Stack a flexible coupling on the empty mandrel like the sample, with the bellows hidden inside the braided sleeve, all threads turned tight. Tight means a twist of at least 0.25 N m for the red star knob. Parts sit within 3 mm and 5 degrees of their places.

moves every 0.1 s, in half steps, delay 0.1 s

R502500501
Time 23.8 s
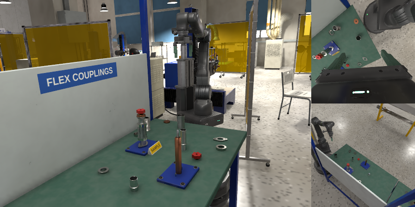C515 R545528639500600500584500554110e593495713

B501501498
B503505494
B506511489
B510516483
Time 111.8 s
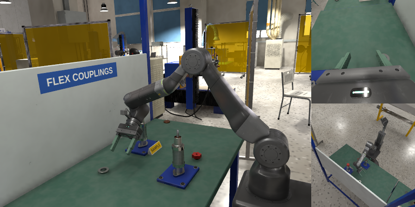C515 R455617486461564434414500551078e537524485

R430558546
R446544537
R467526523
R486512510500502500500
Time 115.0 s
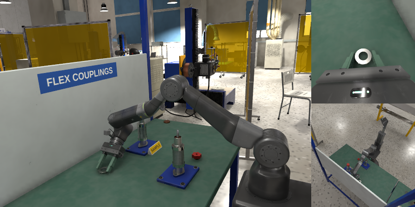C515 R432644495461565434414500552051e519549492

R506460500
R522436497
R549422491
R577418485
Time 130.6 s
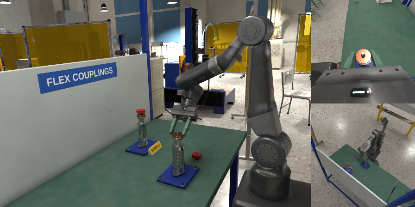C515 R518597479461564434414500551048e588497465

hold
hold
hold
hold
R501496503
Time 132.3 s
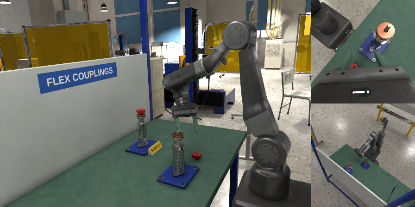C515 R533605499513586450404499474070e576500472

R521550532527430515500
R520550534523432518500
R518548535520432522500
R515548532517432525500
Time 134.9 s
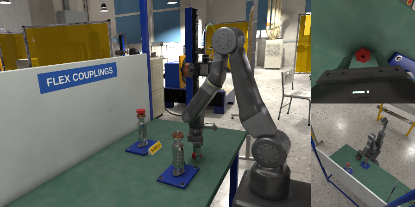C515 R545643517500600500499500400070e569504479

R503500499
R501500498500500500460
R500498500500500500460
R500494500500500500490
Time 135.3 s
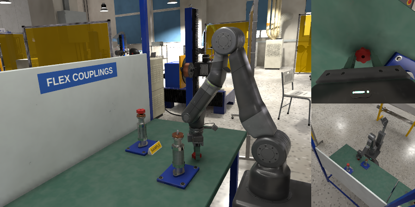C515 R545644517500600500499500400044e569504479

R501474498500498500490
R500452494500494500490
R499434483500486500500
R499426472500476500500
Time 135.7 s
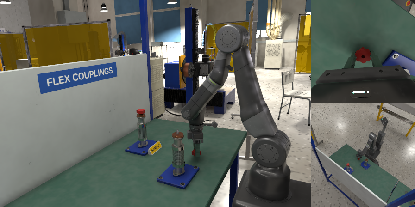C515 R544638517500600500501500400044e573502475

R499438470500474500500
R499452470500472500500
R494446460500462500500
R492430447500450500500
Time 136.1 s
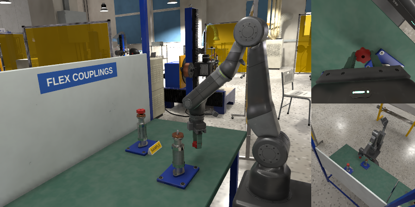C515 R544624510500600500520500402044e585497464

R490418435498438499500
R485410432498432499500
R477412431497428501500
R472416434497426501500
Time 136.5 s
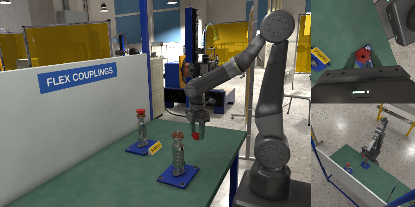C515 R542607497500600501561500421044e603495453

R463424439500426500500
R455432445500428500500
R447444451498428499500
R440456459498430499500
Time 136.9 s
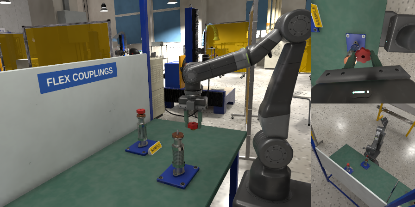C515 R534590483500600501594500466044e613495450

R438472471498442499500
R447484482500456500500
R467494491499474502500
R484498497499488502500
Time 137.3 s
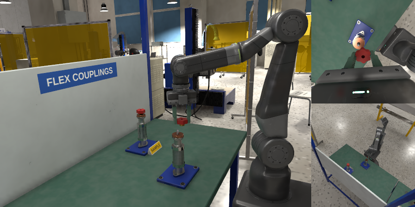C515 R522583476501600500599499511044e606495452

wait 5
R500500500
hold
hold
R499514516
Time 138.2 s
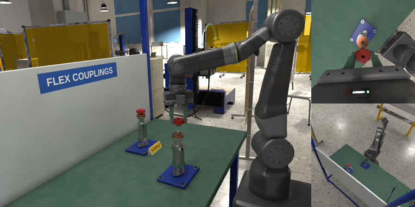C515 R520582476500600500599500516044e604495452

R496530532
R496536526
R498532512
R501528504500500500500
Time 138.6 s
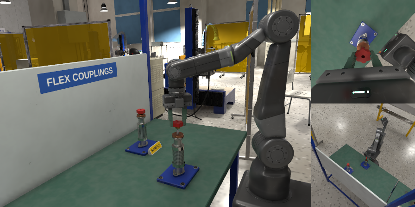C515 R519588480500600500599500516044e600495453

R502522501
R500512500
R500504500
hold
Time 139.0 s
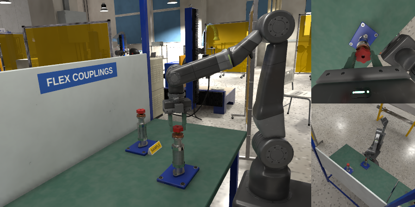C515 R519593481500600500599500516044e598495453

hold
R500502500500548500500
R500502500500596500500
R500502500500612500500
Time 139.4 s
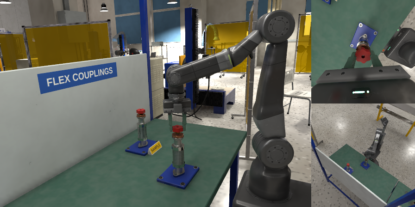C515 R519593481500600500600500491044e598495453

R500502500500614500500
R500502500500614500500
R500502500500614500500
R500502500500614500500
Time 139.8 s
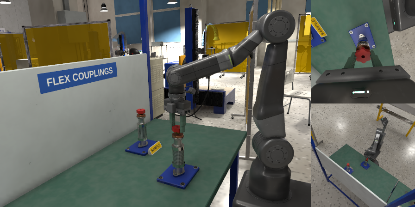C515 R519593481500600500558500419044e598495453

R499502502500614500500
R499502502500614500500
R499502502500614500500
R499502502500614500500
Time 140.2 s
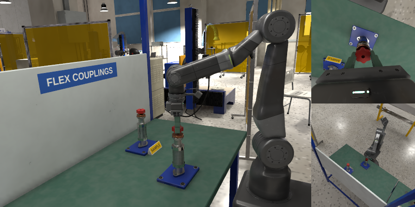C515 R519593481500600500486500401044e598495453

R499502502500614500500
R499502502500614500500
R499502502500614500500
R499502502500614500500
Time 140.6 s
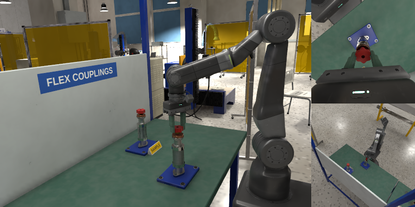C515 R519593481500600500411500455044e598495453

R499502502500614500500
R499502502500614500500
R501502503500614500500
R501502503500614500500
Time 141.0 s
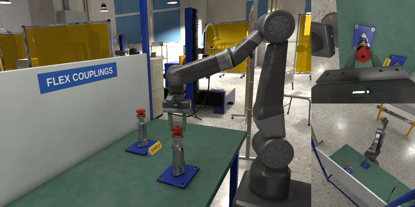C515 R519593481500600500408500539044e598495453

R501502503500614500500
R501502503500614500500
R501502503500606500512
R501502503500570500500
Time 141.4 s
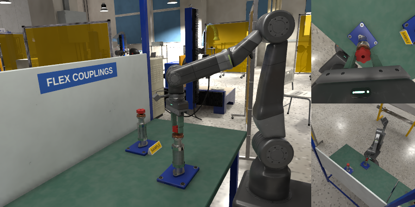C515 R518593481500600500469500595044e598495453

R501502503500532500500
hold
hold
hold
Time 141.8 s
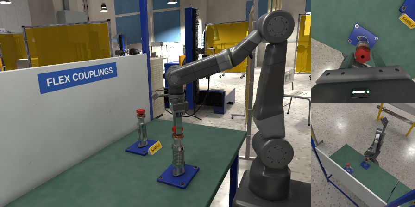C515 R519593481500600500492500600056e597495453

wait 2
R500498500500450500500
R501500498500402500500
R503500499500386500500
R502500501500384500500
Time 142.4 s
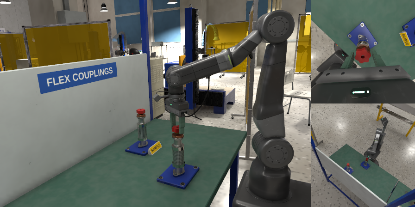C515 R519593481500600500447500585056e597495453

R500500500500384500500
R500500500500384500500
R500498500500384500500
R502498501500384500500
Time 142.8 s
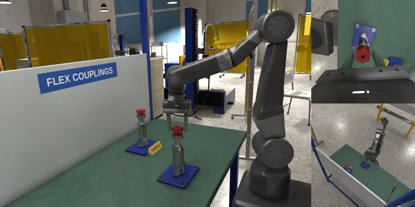C515 R519593481500600500401500511056e598495453

R502500501500384500500
R500500500500384500500
R500500500500384500500
R500500500500384500500
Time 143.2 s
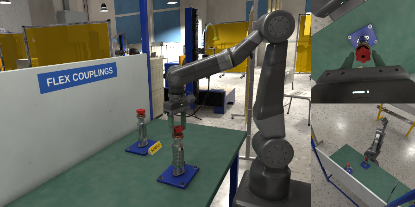C515 R519593481499600500421500438056e598495453

R503500499500384500500
R503500499500384500500
R500498500500384500500
R500498500500384500500
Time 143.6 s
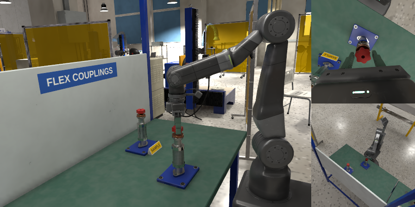C515 R519593481499600500499500400056e598495453

R500500500500384500500
R502500501500384500500
R502500501502384501500
R500500500502384501500
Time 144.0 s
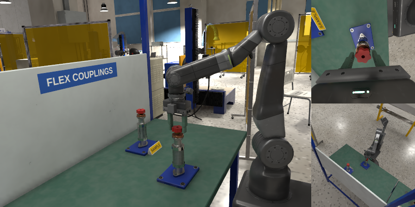C515 R519593481500600500584500445056e597495453

R500500500500384500500
R500500500500384500500
R500498500500386500500
R503498499500386500500
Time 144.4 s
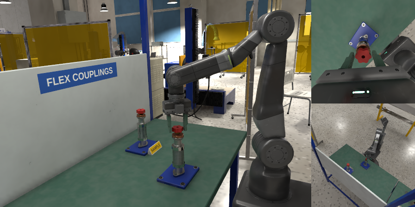C515 R519593481500600500595500531056e597495453

R503500499500384500500
R500500500500390500460
R500500500500430500460
R500500500500472500460
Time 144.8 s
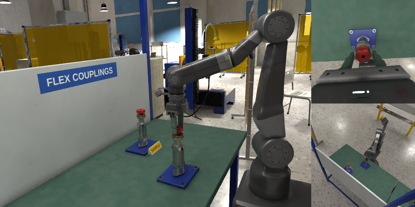C515 R519593481500600500543500590056e597495453

R502500501500492500500
R500500500500498500460
R500500500500500500490
R500500500500500500490
R500500500500500500490
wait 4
R500500500500550500500
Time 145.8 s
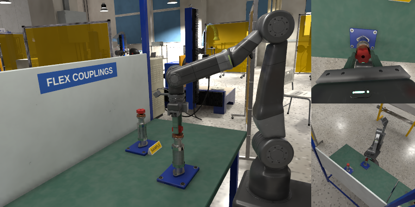C515 R519593481500600500536499593044e597495453

R500500500500598500500
R500500500500614500500
R500500500500616500500
R500500500500616500500
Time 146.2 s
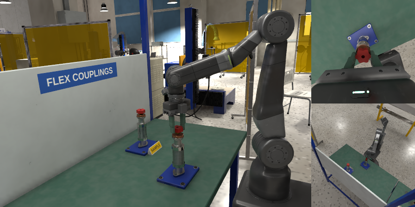C515 R519593481501600500588500548044e597495453

R500500500500616500500
R500500500500616500500
R500500500500616500500
R500500500500616500500
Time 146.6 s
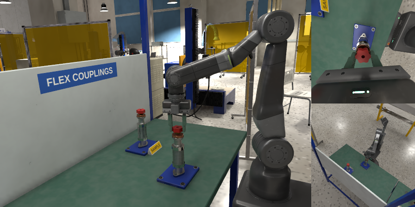C515 R519593481500600500596500472044e597495453

R500500500502616501500
R500500500502616501500
R500500500500616500500
R500500500500616500500
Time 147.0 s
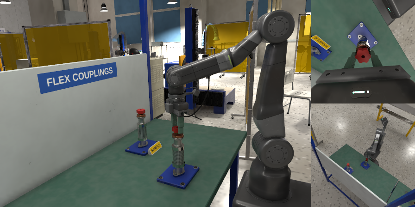C515 R519593481500600500528500404044e597495453

R500500500500616500500
R500500500500616500500
R500500500500616500500
R500500500500616500500
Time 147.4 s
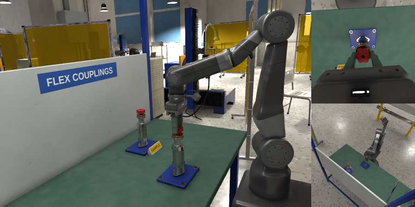C515 R519593481500600500443500418044e597495453

R500500500500616500500
R500500500500616500500
R500500500500616500500
R501500498500616500500
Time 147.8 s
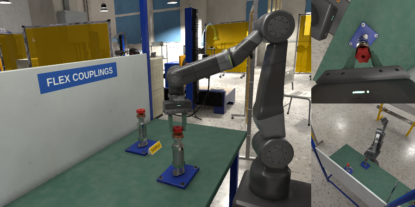C515 R519593481500600500400500492044e598495453

R501500498500616500500
R500500500500616500500
R500500500500616500500
R500500500500616500500
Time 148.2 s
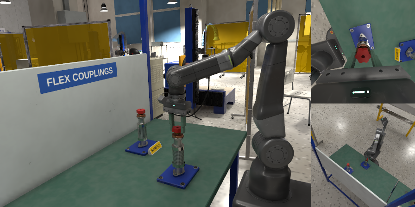C515 R519593481500600500431500573044e598495453

R500500500500608500512
R500500500500570500500
R500500500500530500500
hold
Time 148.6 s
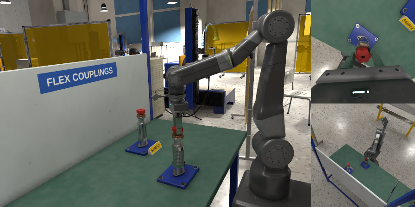C515 R519594481500600500487500599051e597495453

hold
hold
hold
R503498499500452500500
R503498499500402500500
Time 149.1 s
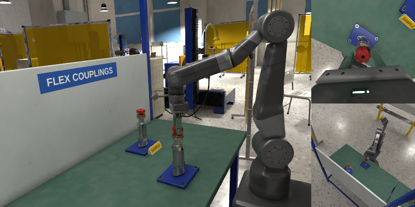C515 R519594481500600500486500599056e597495453

R500500500500384500500
R500500500500384500500
R500500500500384500500
R500500500500384500500
